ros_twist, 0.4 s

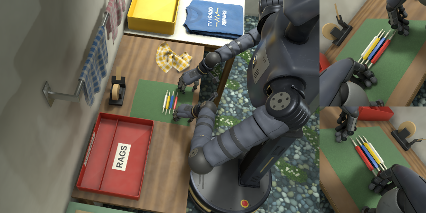R 333 -198 796, 0 0 -100, 93 36 0, 35, tips 15 22 125, 21 72 126, 4 72 126, -12 72 122, -28 74 109. L 342 -27 797, 0 0 -100, -88 48 0, 34, tips 15 -22 125, 21 -71 125, 4 -71 125, -13 -72 122, -28 -73 109. Base. Camera 427 765 2099, 3 -54 -84, -99 -10 3

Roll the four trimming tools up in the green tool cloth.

right_twist: {linear: {x: 0.000, y: 0.000, z: -0.008}, angular: {x: 0.00, y: 0.00, z: 0.00}}
right_gripper: {position: 0.035}
right_thumb: {thumb_x: 0.000, thumb_y: 0.000, thumb_z: 0.000}
right_index: {index_x: 0.000, index_y: 0.000, index_z: 0.000}
right_middle: {middle_x: 0.000, middle_y: 0.000, middle_z: 0.000}
right_ring: {ring_x: 0.000, ring_y: 0.000, ring_z: 0.000}
right_little: {little_x: 0.000, little_y: 0.000, little_z: 0.000}
left_twist: {linear: {x: 0.000, y: -0.002, z: -0.008}, angular: {x: 0.00, y: 0.00, z: 0.00}}
left_gripper: {position: 0.034}
left_thumb: {thumb_x: 0.000, thumb_y: 0.000, thumb_z: 0.000}
left_index: {index_x: 0.000, index_y: 0.000, index_z: 0.000}
left_middle: {middle_x: 0.000, middle_y: 0.000, middle_z: 0.000}
left_ring: {ring_x: 0.000, ring_y: 0.000, ring_z: 0.000}
left_little: {little_x: 0.000, little_y: 0.000, little_z: 0.000}
cmd_vel: {linear: {x: 0.000, y: 0.000}, angular: {z: 0.000}}
